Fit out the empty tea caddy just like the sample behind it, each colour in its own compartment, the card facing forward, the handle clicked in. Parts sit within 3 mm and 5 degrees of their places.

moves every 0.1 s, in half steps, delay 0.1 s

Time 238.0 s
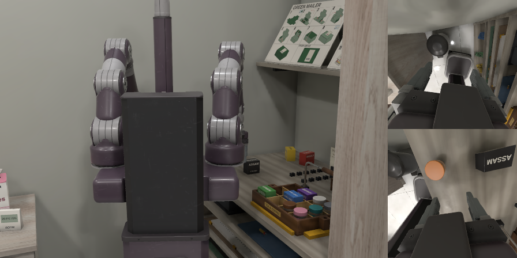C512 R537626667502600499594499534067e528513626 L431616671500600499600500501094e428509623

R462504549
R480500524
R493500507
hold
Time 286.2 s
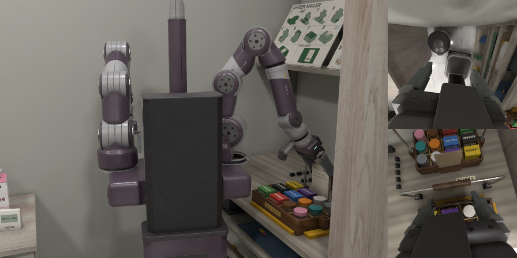C512 R607611588557581515534493406089e546501585 L425615667500600499599500514094e429511617

R498504504
R500502500504500502500
R501504494508500503500
R501508492508500503500
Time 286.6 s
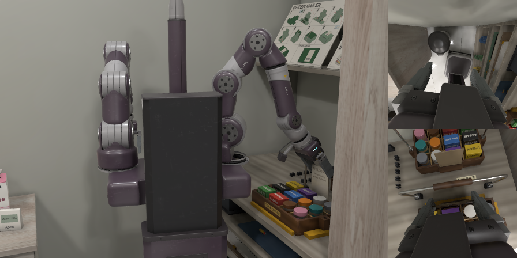C512 R606612589556581516534495406089e548501584 L425616667500600499599500514094e429511617

R501510494506500503500
R500506496504500502500
hold
hold
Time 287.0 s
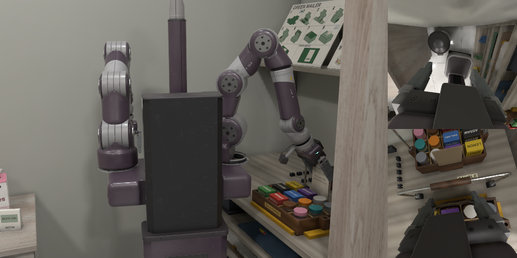C512 R607614587554582519534499406089e551502583 L425615667500600499599500514094e429511617

hold
R500504500
R500510500
R500516500
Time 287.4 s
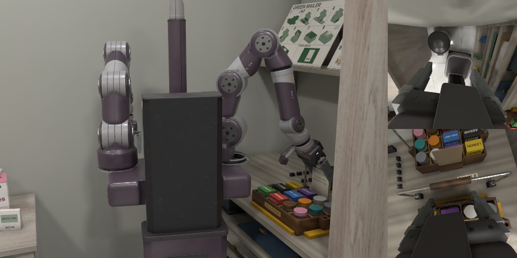C512 R607615588554582519534499406089e551502582 L425615667500600499599500514094e429511617

R500522500500502500500
R500524498
R498522498
R498516498
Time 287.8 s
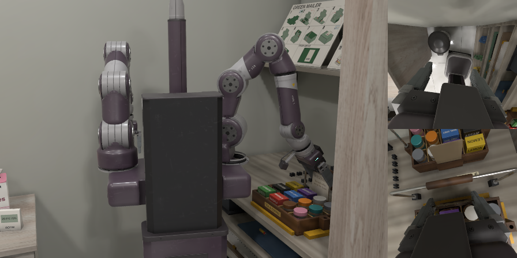C512 R607619587555582519534499406089e555505582 L425615667500600499599500514094e429511617

R500510500500500498505
hold
R498500500500500500500
hold
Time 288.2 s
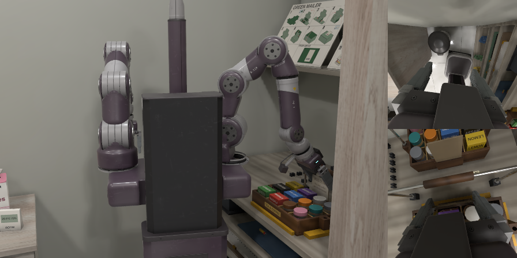C512 R607622588555581519534499406094e558508581 L425615667500600499599500514094e429511617

hold
hold
R498482498
R500464498500502500500
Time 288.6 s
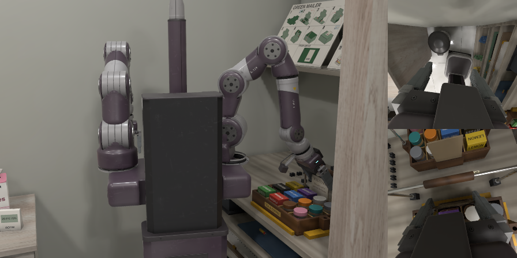C512 R607621588555582519534499406094e558508581 L425615667500600499599500514094e429511617

R502442498497514506500
R506432495493528513500
R509438493491540513500
R512452495489548513500
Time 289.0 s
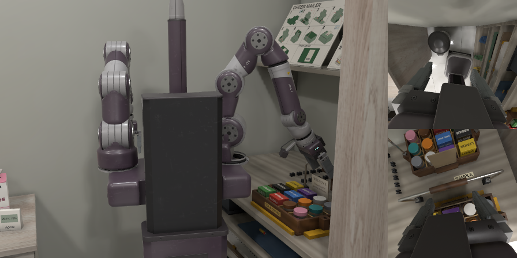C512 R608609587552585509521498402094e547500586 L425615667500600499599500514094e429511617

R510460499489550515460
R510456499494556519460e487496515 Le500502500
R514448495496568524468
R516464497511574535500
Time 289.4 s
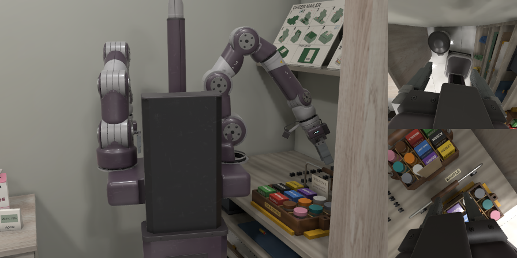C512 R610600587541590486483492402044e537500590 L425615667500600499599500514094e429511617

R509488509534574545500
R510508517548576546500
R512520521552578542500
R516530517534578527500
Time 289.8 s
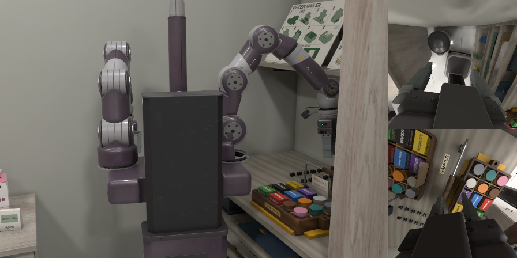C512 R613599590501600501430501429044e556501589 L425616667500600499599500514094e429511617

R521536508509574511500
R516538503492558499500
R510532499487536493500
R502520498489516493500
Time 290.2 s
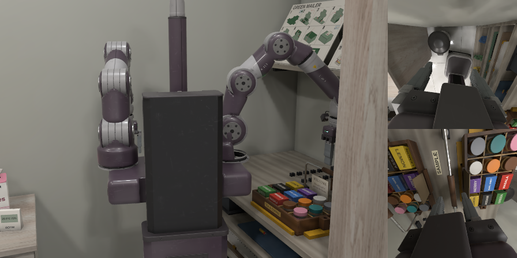C512 R617606591498600503407499462044e563505589 L425615667500600499599500514094e429511617

R500508498
hold
hold
R498500498
R496508498
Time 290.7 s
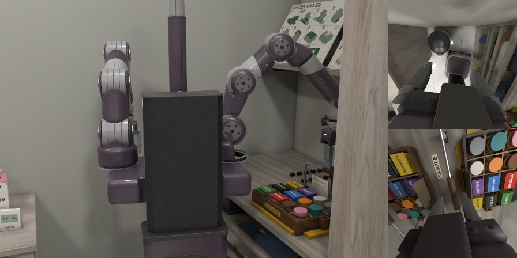C512 R617608591500600500406500466044e564505590 L425615667500600499599500514094e429511617

R494520499
R494534499
R494542499498500500500
R496534498
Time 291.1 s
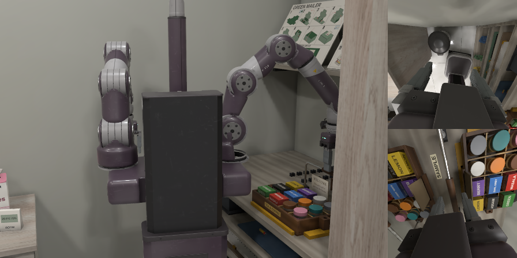C512 R616612591500600500406500466044e566507590 L425615667500600499599500514094e429511617

R498520500
hold
hold
R498498498
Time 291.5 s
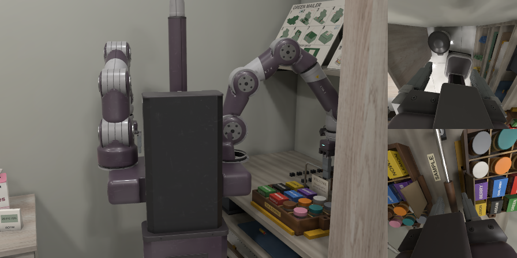C512 R616617591500600499406499466044e569509591 L425615667500600499599500514094e429511617

R498498498500500500460
R498498498500500500460
R498498498500500500460
R498498498500500500483
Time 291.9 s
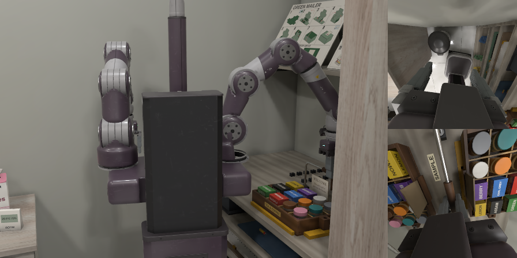C512 R616617591500600499406499466017e569509591 L425615667500600499599500514094e429511617

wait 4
R498490500
R498478500
R492456497
R481434492
